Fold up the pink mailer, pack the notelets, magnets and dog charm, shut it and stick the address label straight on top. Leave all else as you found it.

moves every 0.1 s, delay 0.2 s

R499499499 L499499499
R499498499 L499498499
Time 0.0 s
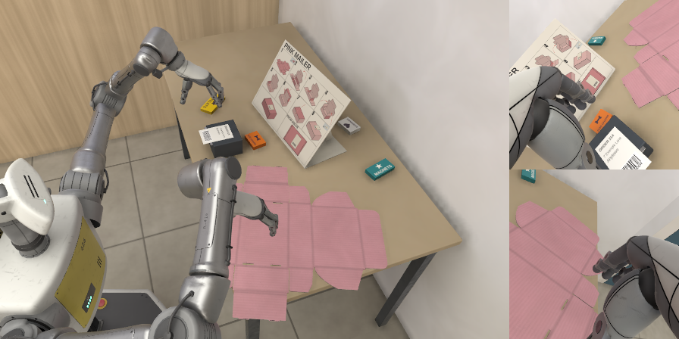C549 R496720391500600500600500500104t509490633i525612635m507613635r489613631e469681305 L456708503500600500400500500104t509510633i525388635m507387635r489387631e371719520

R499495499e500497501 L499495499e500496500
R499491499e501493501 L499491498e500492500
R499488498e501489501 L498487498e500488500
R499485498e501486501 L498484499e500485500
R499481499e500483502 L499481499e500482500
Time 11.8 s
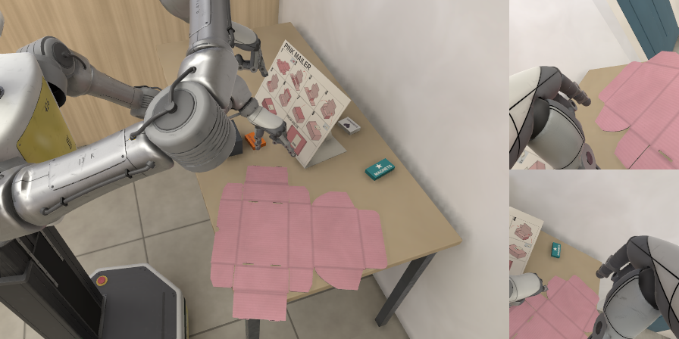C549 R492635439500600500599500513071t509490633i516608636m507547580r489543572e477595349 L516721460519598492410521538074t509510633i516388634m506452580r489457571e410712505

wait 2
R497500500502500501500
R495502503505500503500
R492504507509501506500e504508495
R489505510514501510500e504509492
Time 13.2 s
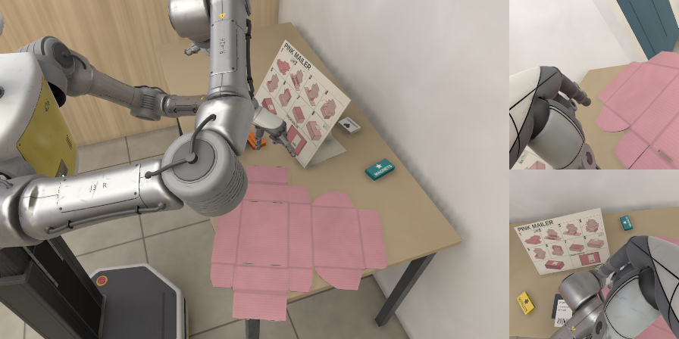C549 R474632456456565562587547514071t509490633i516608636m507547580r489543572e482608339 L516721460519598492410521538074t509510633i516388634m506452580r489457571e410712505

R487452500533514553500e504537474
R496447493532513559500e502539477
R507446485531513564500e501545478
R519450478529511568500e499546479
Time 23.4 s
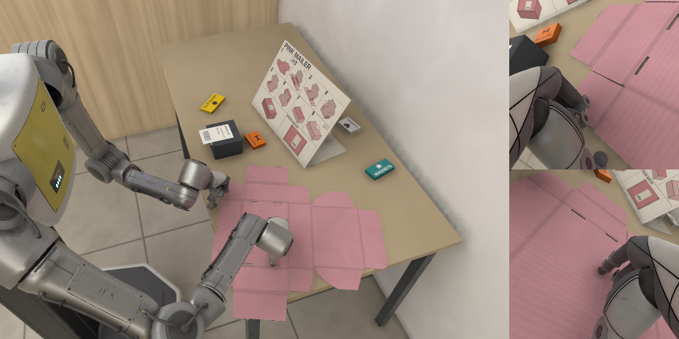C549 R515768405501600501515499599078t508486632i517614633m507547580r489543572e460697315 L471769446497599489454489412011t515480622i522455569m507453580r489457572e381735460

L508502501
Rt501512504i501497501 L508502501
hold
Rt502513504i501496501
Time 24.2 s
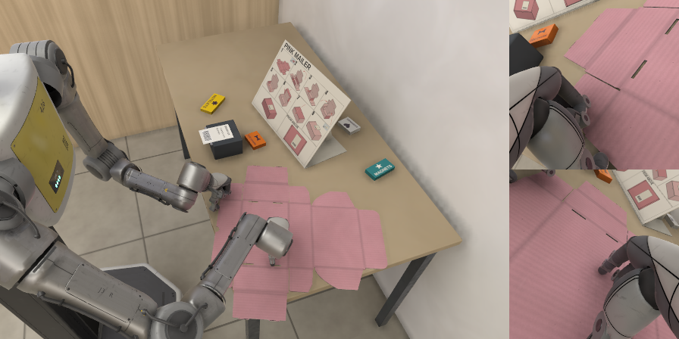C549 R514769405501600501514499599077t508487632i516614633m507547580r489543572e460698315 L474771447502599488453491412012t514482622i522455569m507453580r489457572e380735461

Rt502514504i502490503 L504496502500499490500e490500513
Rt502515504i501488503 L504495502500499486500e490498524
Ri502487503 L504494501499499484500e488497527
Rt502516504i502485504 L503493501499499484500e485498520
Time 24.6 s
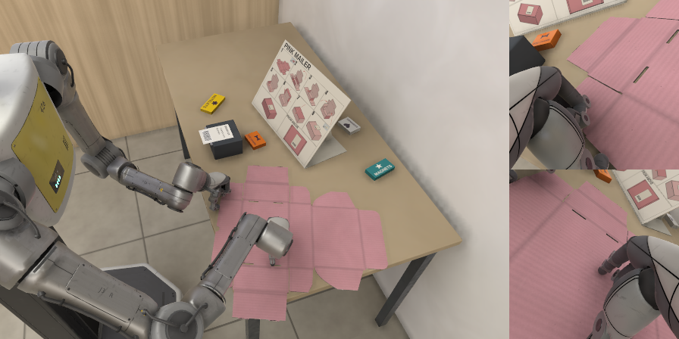C549 R515769406501600501515499599076t508488632i516614633m507547580r489543572e460698315 L474770448513599488452496412013t514483623i522455569m507453580r489457572e377735464

Rt502517504i503484504 L503492500499499484500
Rt503518505 L504492499499500487500
L505491499499500490500
Rt503519505i505485505 L506490499499499494500
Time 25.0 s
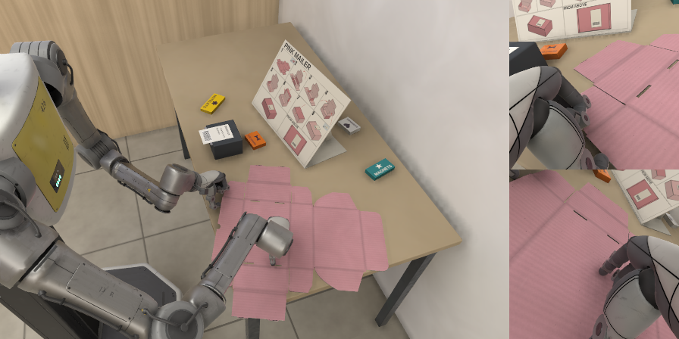C549 R515768406501600501515499599077t508487632i515613633m507547580r489543572e460698315 L475767448535593487453506412013t514483623i522455569m507453580r489457572e370734473

Rt503519505 L507489499
Rt503520505 L507490499
L506490500
Rt503520505 L506491501
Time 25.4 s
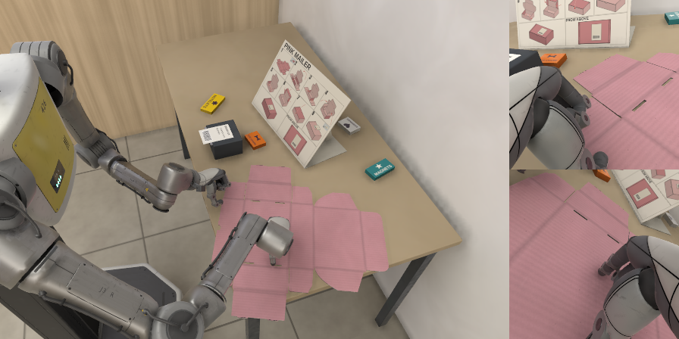C549 R515769406501600501516499599075t509488632i515612634m507547580r489543572e460698315 L478763448542590486453508412011t514481622i522455569m507453580r489457572e369734474

Ri505485504 L507492500
Rt503521505 L505495500
R496518497 L502498500e504499503
Rt503521504
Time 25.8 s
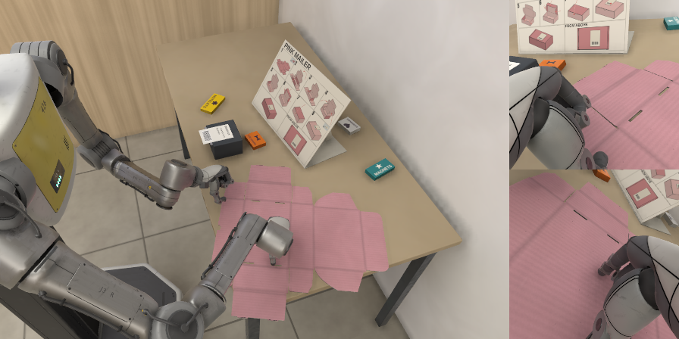C549 R515768406501600501516499599075t509488632i516613634m507547580r489543572e460698315 L480759448542590487453508412011t515481622i522455569m507453580r489457572e372734473

Rt503521504
Rt503522504
hold
L501501501
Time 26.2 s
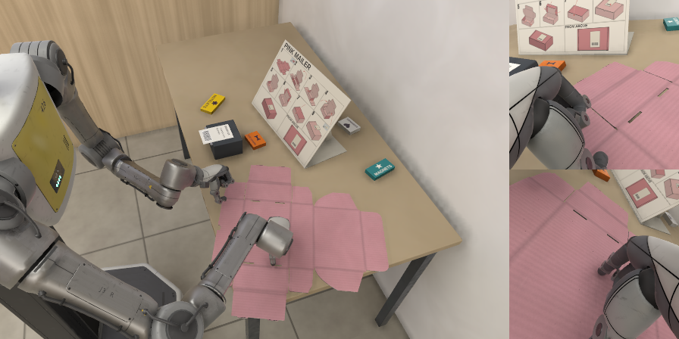C549 R515768406501600501516499599076t508488632i516613634m507547580r489543572e460698315 L480759448542590487454508412011t515481622i522455569m507453580r489457572e373734474

Rt503523505 L502502501
Ri505485504
Rt504524505
hold
hold
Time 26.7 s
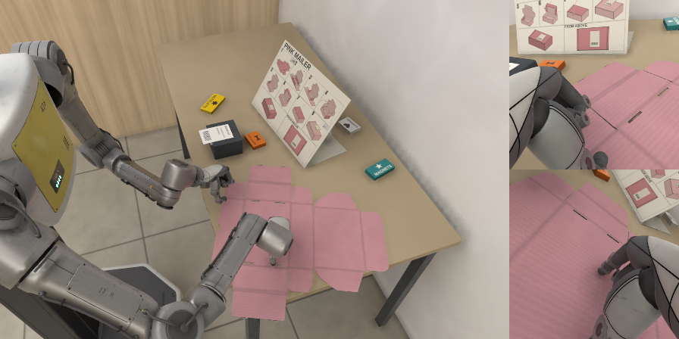C549 R515768406501600501516499599075t509488632i516613634m507547580r489543572e460698315 L481759448542590487453508412011t515481622i522455569m507453580r489457572e373734474

Rt504524505 L494503500500500507500
Rt504525505 L486508499501500515500
L483513498501500522500
L484516497501500526500e520501486
L492518498502500525500e526499488
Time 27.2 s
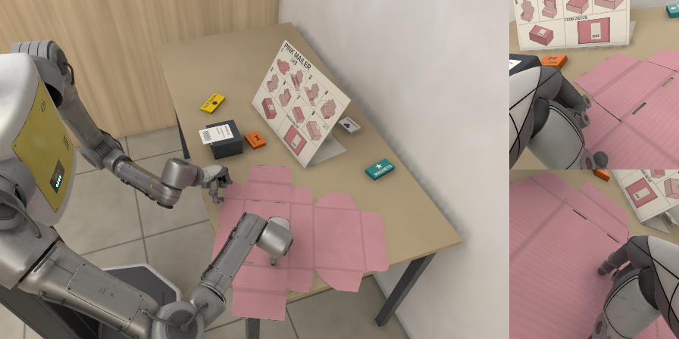C549 R515768405501600500516499599075t509489633i516613634m507547580r489543572e460698315 L477761448532594487453504412011t515481622i522455569m507453580r489457572e373734472

L499517499501500521500
L502511500501500512500
hold
L500500500500500501500
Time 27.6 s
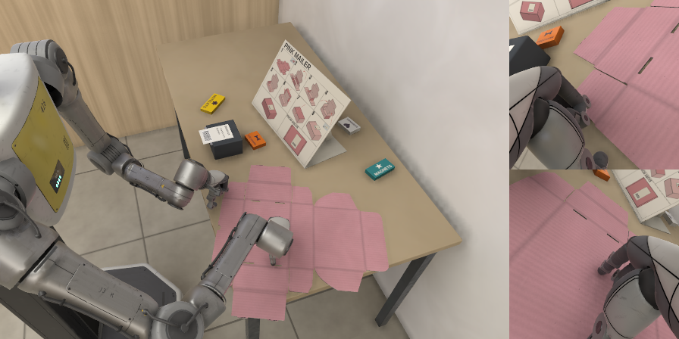C549 R515768405501600500516499599075t509489633i517614634m507547580r489543572e460698315 L471769447498599489454489412011t515481622i522455569m507453580r489457572e383734466

R495518498i504484504
L501500501
hold
hold
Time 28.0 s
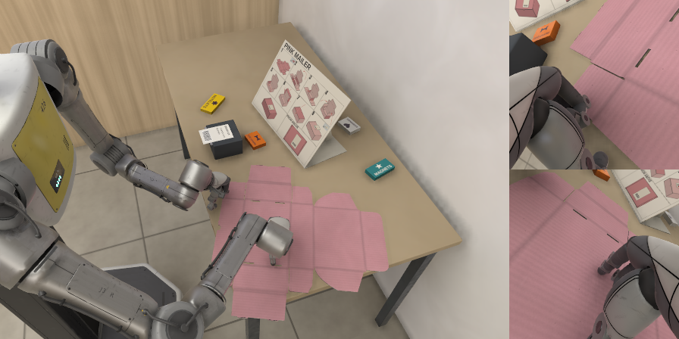C549 R515768405501600500516500599075t509489633i517614634m507547580r489543572e460698315 L471769447494599489455488412011t515481622i522455569m507453580r489457572e384734465

L504506504500502495500
L508510507499503491500
L509508506499502493500
L508504503t500499500
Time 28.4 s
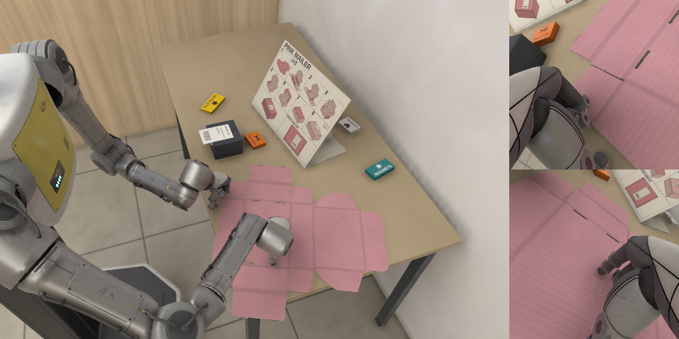C549 R515768405501600500516500599075t509489633i517614634m507547580r489543572e460698315 L472770447497599489453489412011t515481622i522455569m507453580r489457572e383734467

L508503502
Ri504484504 L507503501
hold
L505504500
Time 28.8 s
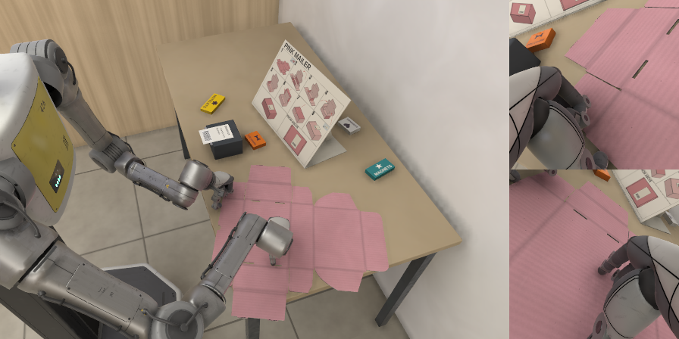C549 R515768405501600500516500599075t509489633i516614633m507547580r489543572e460697315 L476771449502599488451491413012t514481622i522455569m507453580r489457572e383734469

hold
hold
L504501500500499495500
L503498501500499489500
L504496502500499486500e483501510
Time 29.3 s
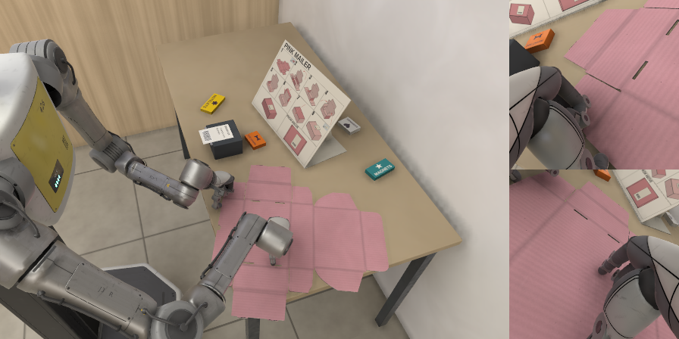C549 R515768405502600500516500599075t509489633i516614633m507547580r489543572e460697315 L476771449503599488450491414013t514483623i522455569m507453580r489457572e382734469

L505495502499499484500e483500511
L505494501499499483500
R495519498 L505493500498499484500
Rt503523504 L505492499498499486500
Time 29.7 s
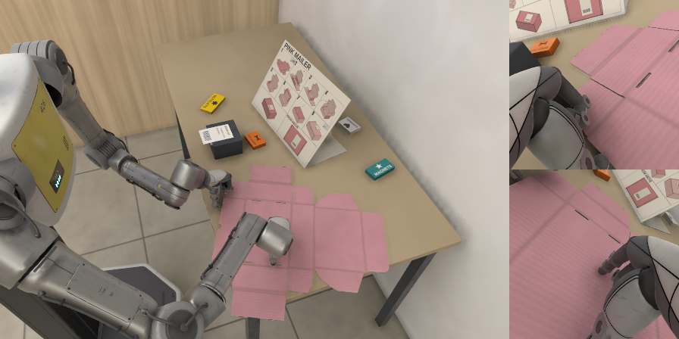C549 R515768405502600500516500599074t509490633i516614633m507547580r489543572e460698315 L477770450521597487449499414013t514483623i522455569m507453580r489457572e376734473

Ri506484504 L506491498499499489500
L508490498
L509491498
L510490498
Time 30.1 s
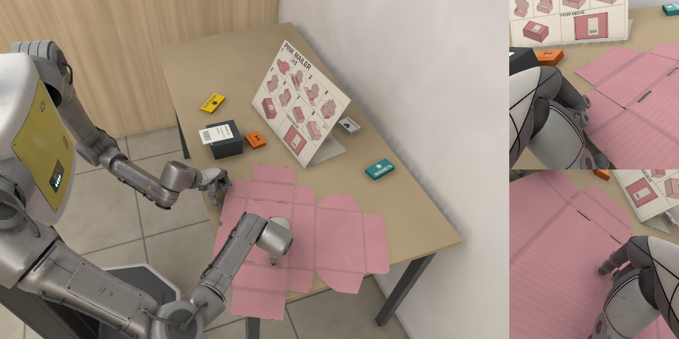C549 R515768405502600500516500599074t509490633i515614633m507547580r489543572e460698315 L478766450539591485450508414013t514483623i522455569m507453580r489457572e368734476

L511490497
Rt503522504 L512491497e512500498
L513492497
R495519498i506484504 L511496498
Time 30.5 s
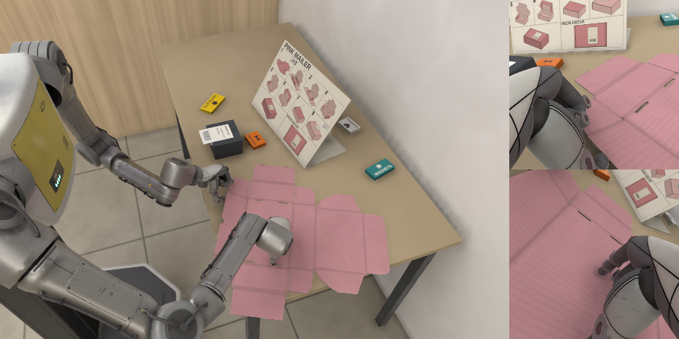C549 R515768405502600500516500599073t509490633i515614633m507547580r489543572e460698315 L480762450540590485450508414012t514482622i522455569m507453580r489457572e370734475

hold
Ri507484504
Rt503521504
L505503499
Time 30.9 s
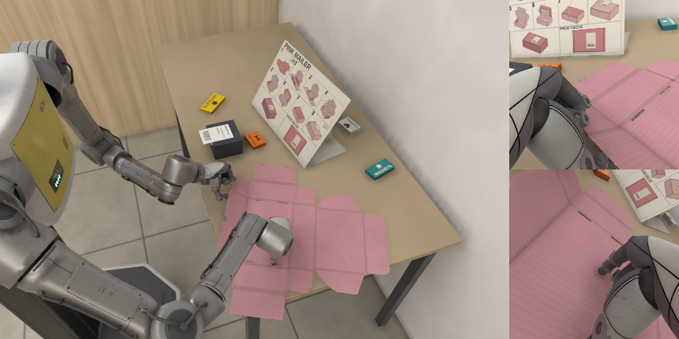C549 R515768405502600500516499599073t509490633i516613633m507547580r489543572e460697315 L482759450540590485450508414012t514481622i522455569m507453580r489457572e373734476

Rt503520504 L500505498501498504500
L494508498501498509500
Rt503519504 L487510498501499513500
Ri505485504 L482511498502500516500
R494518497 L488515498502500519500
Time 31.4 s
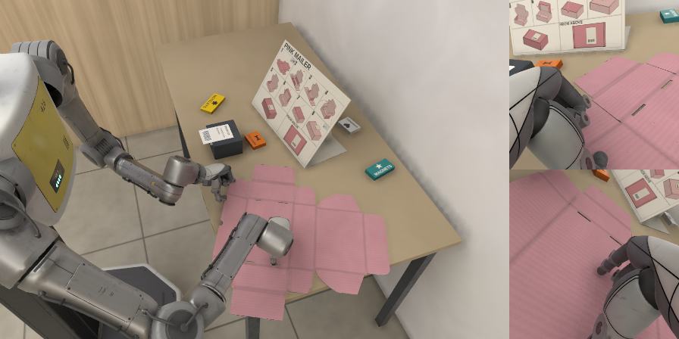C549 R515768405501600501516499599073t509490633i518613634m507547580r489543572e460698315 L480761449535593486450505414011t515480622i522455569m507453580r489457572e374734474

Rt502518504i504485504 L497519498502500521500e526500489
L502519499502500519500e528499491
L504515499501500515500e525498492
L509506499501503509500
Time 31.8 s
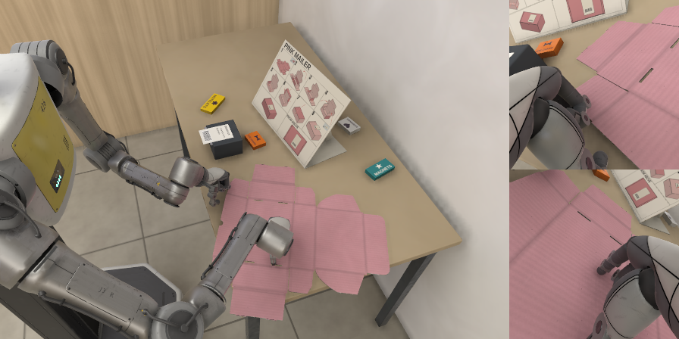C549 R515768405501600501516499599073t509490633i518613634m507547580r489543572e460698314 L474769449505599489450493414010t515480622i522455569m507453580r489457572e382734469

Rt502517504i503485504 L514497498502507503500
L518488497503514499500
Rt502516504 L520482495503521497500
R495518498 L523481494502525497500
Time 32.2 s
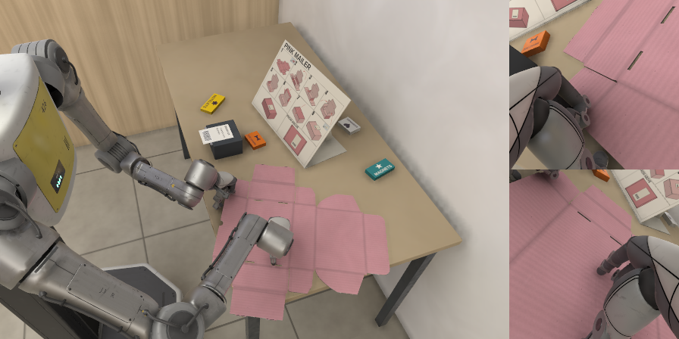C549 R515768405501600501516499599072t509491633i517612634m507547580r489543572e460698314 L477771448494599491447489416010t515480622i522455569m507453580r489457572e388733468

L525483493502527496500e518489527
Rt502516504 L527485491503528495500
Rt502515504 L527488491502529494500
Ri503486503 L528490491501529494500
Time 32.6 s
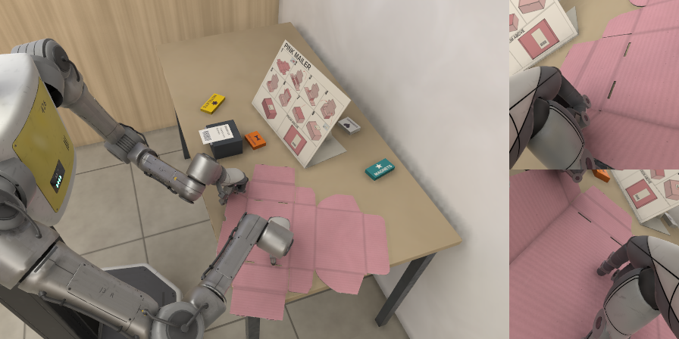C549 R515768406501600501515499599073t509490633i517612634m507547580r489543572e460698314 L486763446496600498421495439012t514482623i522455569m507453580r489457572e395730478

L529492491501528494500
Rt502515503 L529497491500526495500
Rt502514503 L529503492499523496500e519484520
L528509493499518497500e519486514
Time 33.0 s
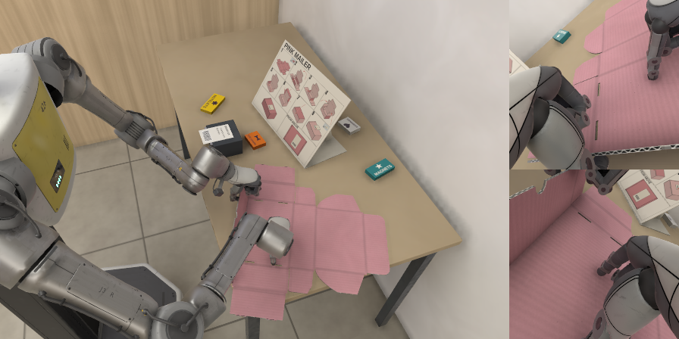C549 R515768406502600501515499599073t509490633i517612634m507547580r489543572e460698315 L498759442504600502402505478013t514483623i522455569m507453580r489457572e402724488

L525513495499514498500
Rt502516504 L518514497499508499500
L512511499
Rt502516504 L509512501
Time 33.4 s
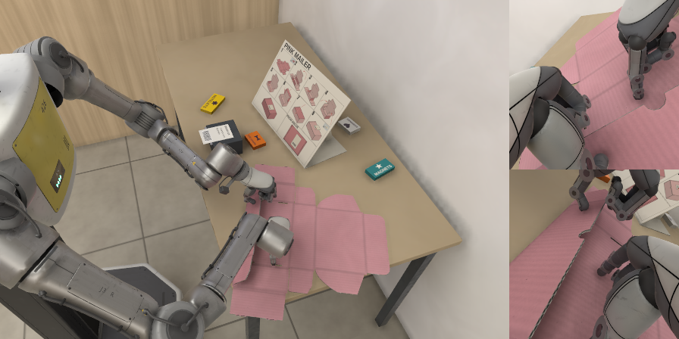C549 R515768406501600501515499599074t509488632i516611634m507547580r489543572e460698315 L509762438508600500401508507013t514483623i522455569m507453580r489457572e410718494

L507510501
R495520498 L500504502500501498500
Rt502516504i505486504 L491496503499502497500
R495520497 L479491506499505495500
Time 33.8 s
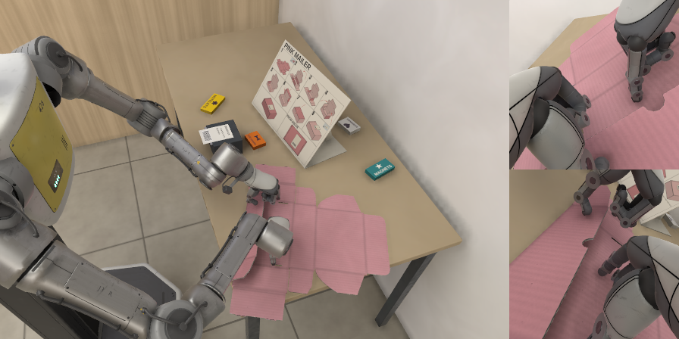C549 R515768406502600501515499599073t509489633i515612634m507547580r489543572e460697315 L511762438507600500401507509016t514486623i522455569m507453580r489457572e412717493

L468488510499510494500
R495519496 L465494518499512494500
R495518497 L470500526498511495500
L480504531498509497500e474482537
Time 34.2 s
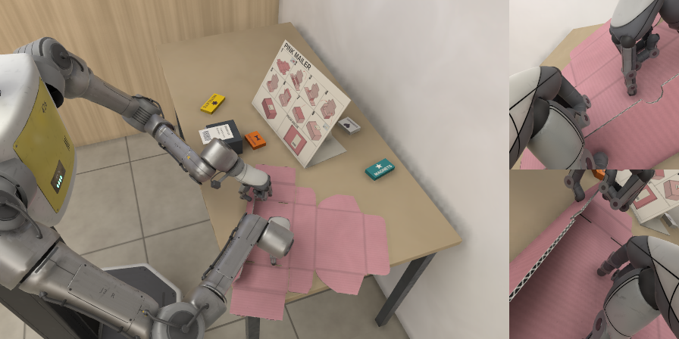C549 R515768406501600501515499599073t509490633i516611634m507547580r489543572e460698314 L503759440512599499402512517011t514481622i522455569m507453580r489457572e404717501

L491504533499507499500
Rt502515503 L499503531499506500500
L506502527499507500500
L516499516500512500500
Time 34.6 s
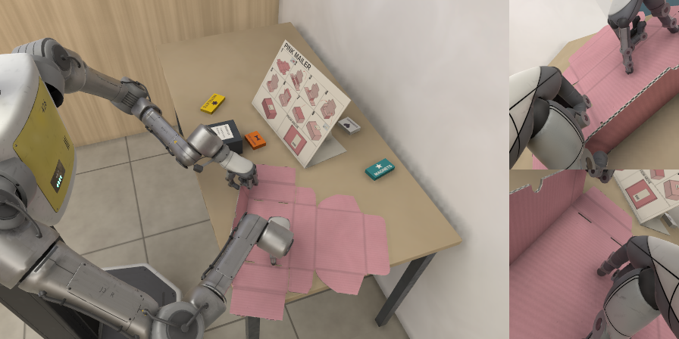C549 R515768406501600501515499599073t509490633i516611634m507547580r489543572e460698314 L494759452517598495406517531011t515480622i522455569m507453580r489457572e392711517

L526497503500517501500
L528497491500522501500
Rt502517504 L526497483500525500500
L520497477499527500500
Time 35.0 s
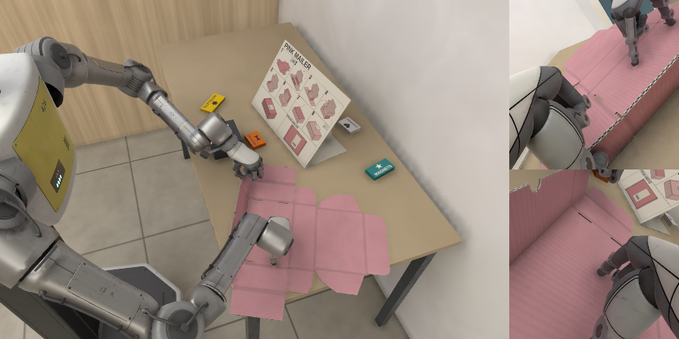C549 R515768406501600501515499599074t509489632i516611634m507547580r489543572e460698314 L500759459515598492413517547011t515481622i522455569m507453580r489457572e400699525

L514497472499528501500
Rt502518504 L506496472500526501500
L499494473501523501500e550450480
L490494473501522501500
